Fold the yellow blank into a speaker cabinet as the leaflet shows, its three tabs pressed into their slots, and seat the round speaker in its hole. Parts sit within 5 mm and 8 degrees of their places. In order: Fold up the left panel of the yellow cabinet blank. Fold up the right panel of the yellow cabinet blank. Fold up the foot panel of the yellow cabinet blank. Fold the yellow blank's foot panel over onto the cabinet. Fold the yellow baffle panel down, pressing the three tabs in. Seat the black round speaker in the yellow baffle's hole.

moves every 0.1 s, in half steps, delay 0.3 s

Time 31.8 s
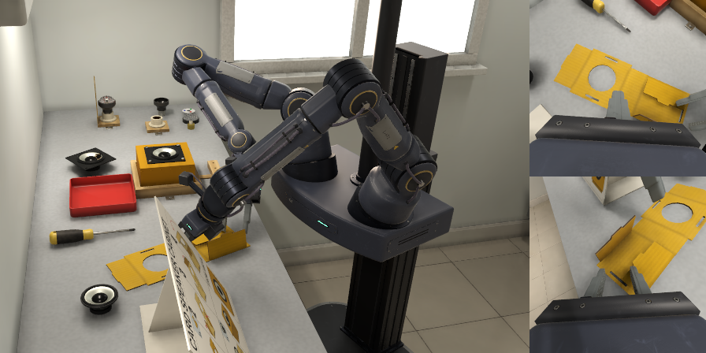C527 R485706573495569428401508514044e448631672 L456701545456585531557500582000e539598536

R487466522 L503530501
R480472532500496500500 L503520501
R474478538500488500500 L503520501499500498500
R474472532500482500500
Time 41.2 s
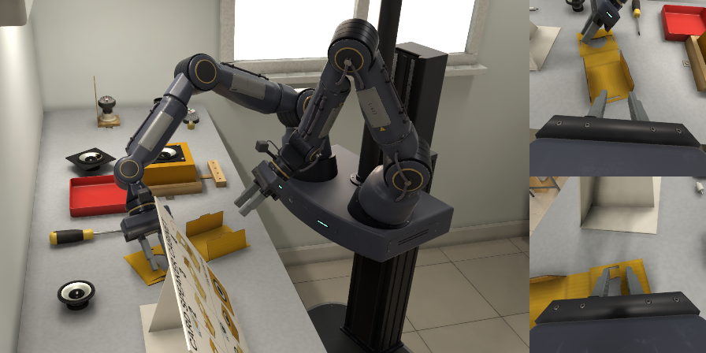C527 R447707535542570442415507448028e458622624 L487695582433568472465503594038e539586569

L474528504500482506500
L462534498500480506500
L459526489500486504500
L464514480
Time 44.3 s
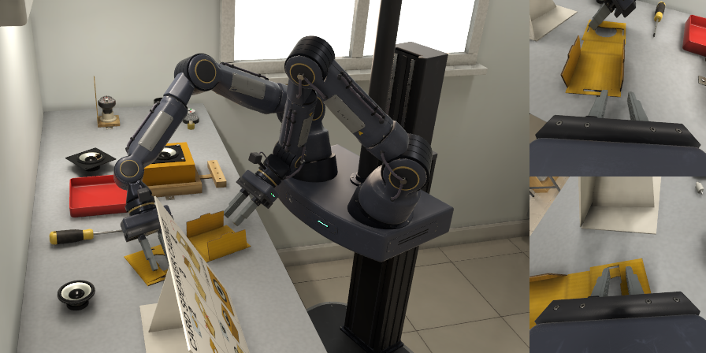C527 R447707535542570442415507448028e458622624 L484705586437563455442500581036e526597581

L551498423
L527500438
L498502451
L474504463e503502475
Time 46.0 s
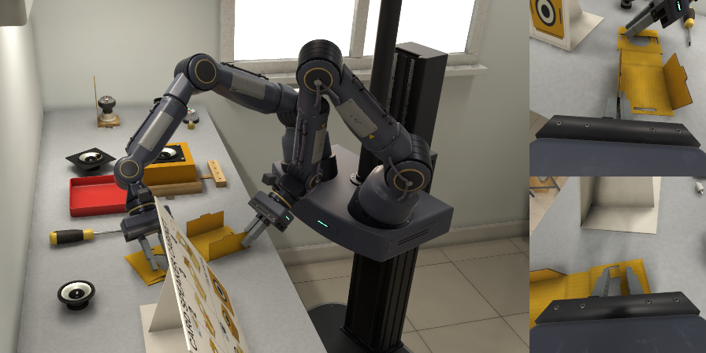C527 R447707534542570442415507448028e458622624 L490706561437563455442500581002e529595565

R500490500502502499500
R497478497502504499500
R489466489
R481466484
R475474480
R468486480498498501500
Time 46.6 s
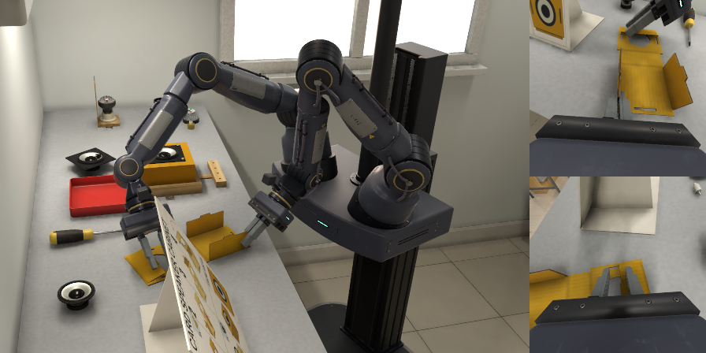C527 R447704534541570442414508449028e459620624 L490706561437563455442500581002e529595565

R453508495494490507500
R444528512492484512500
R458524515494488511500
R485508506
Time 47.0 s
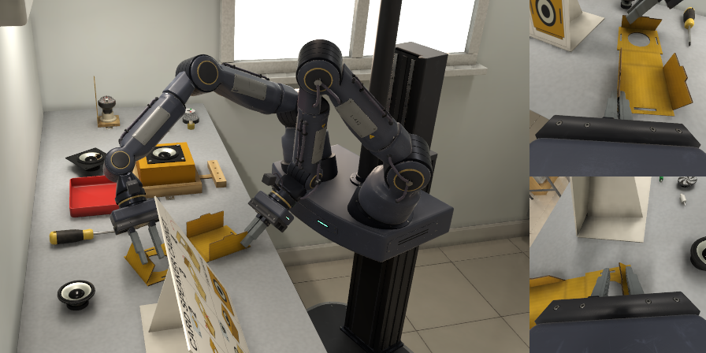C527 R441700530541570442415507448028e458625620 L490706561437563455442500581002e529595565

hold
hold
R502498499500500500472
R502494499499500503500
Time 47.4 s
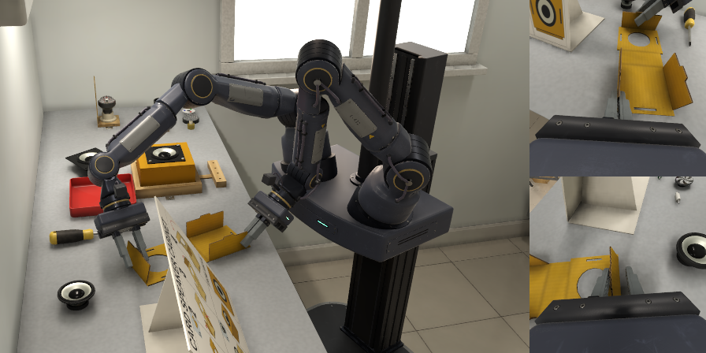C527 R433704532541571443419500442028e456630620 L490706561437563455442500581002e529595565

R505478502491500514500
R511460506481500527500
R514450509476500531500
R515450511477500533500
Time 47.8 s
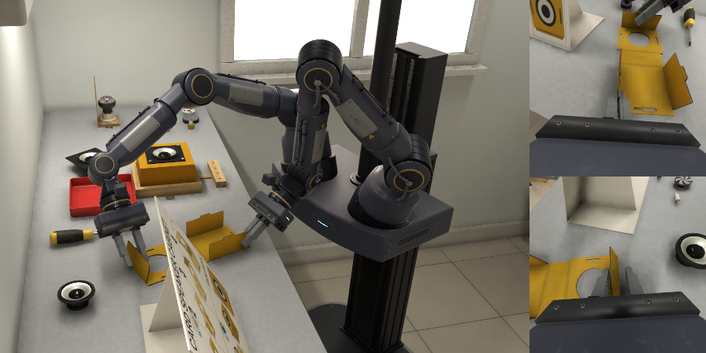C527 R434702532539571441419496442016e457627622 L490706561437563455442500581002e529594565

R518452512477500533500
R521452515477500533500
R524454516477500533500
R526456517477500533500
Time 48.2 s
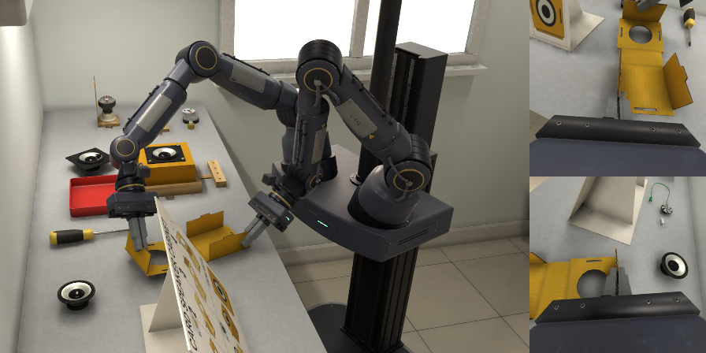C527 R436693534522567429423467445002e458613634 L490706561437563455442500581002e529595565

R527460519476498531500
R529462519476498531500
R532464521476500531500
R533466523476500531500
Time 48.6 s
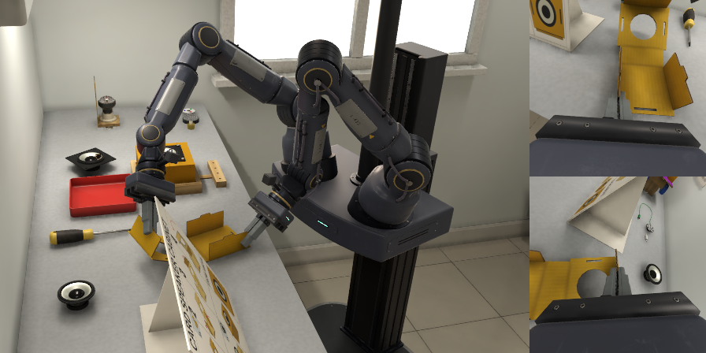C527 R441684538507558419434442453002e458608648 L490706561437563454442500581002e529595565

R536470524476498531500
R536472524476498531500
R540474525475498534500
R537476522478500530524e481584549
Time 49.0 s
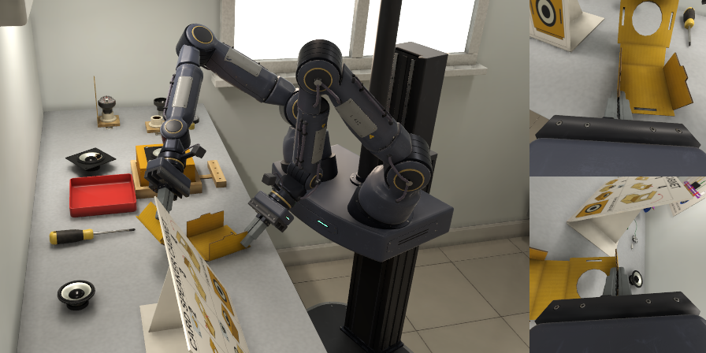C527 R448678543495544410450421464002e452618666 L490706561437563455442500581002e529595565

R525484514486500519500e491552525
R512492504494498507500e497518510
hold
hold
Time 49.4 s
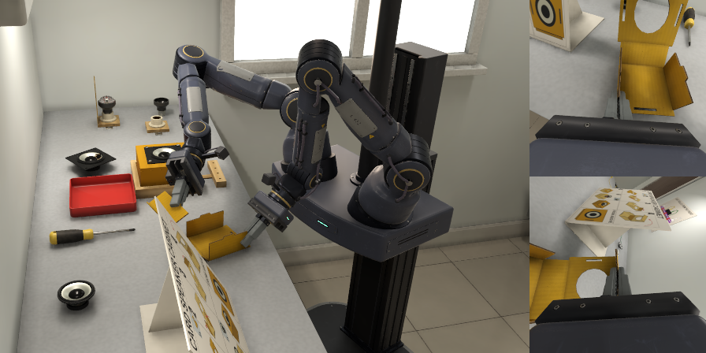C527 R454673547488529405468408477002e448634676 L490706561437563454442500581002e529595565

hold
R500498500501500497500
R491496495507500491500
R482494488512498482474
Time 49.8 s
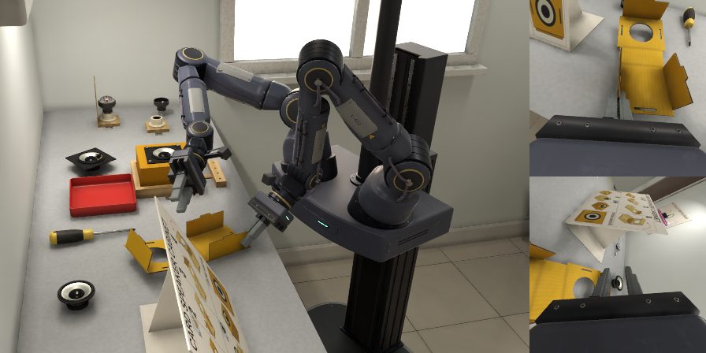C527 R454673547488528405468408477026e448634677 L490706561437563455442500581002e529595565

R471496488517498474500
R462502492522498470500
R458504493522498470500
R457504494522498470500
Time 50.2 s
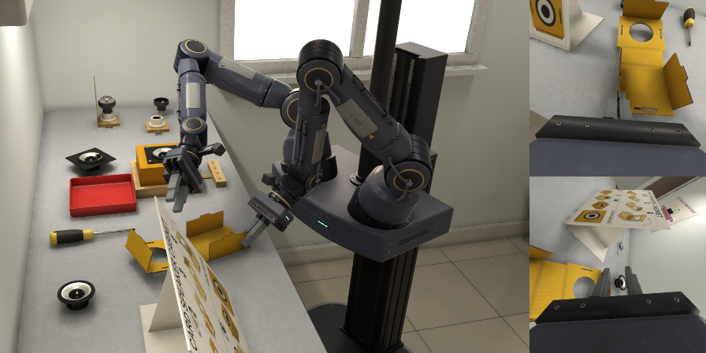C527 R450673545493536407458414470026e450623673 L490706561437563455442500581002e529595565

R457506494521500468500
R457504496522500470500
R455506496522498470500
R457506496522498470500
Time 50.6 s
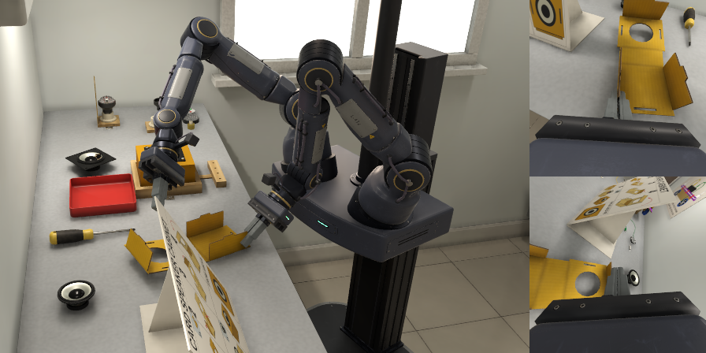C527 R441674544504550414441431457000e458607661 L490706561437563455442500581002e529595565

R459510495521498468500
R462510496521498468500
R464516495522498470500
R469518493522498470500
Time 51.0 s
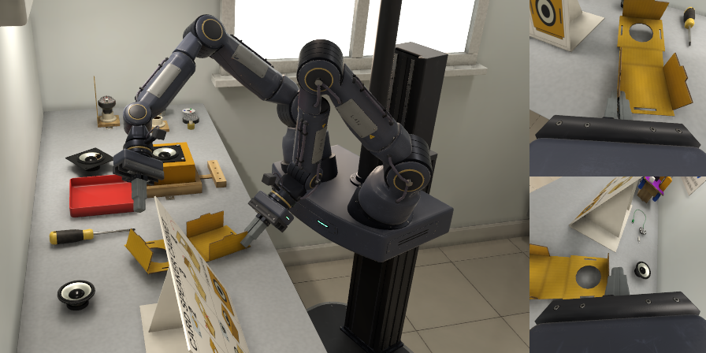C527 R432675543518560422428454448000e460605647 L490706561437563455442500581002e529594565

R477522492519498473500
R484524491518498475500
R488530492515498479500
R491538493513498480500
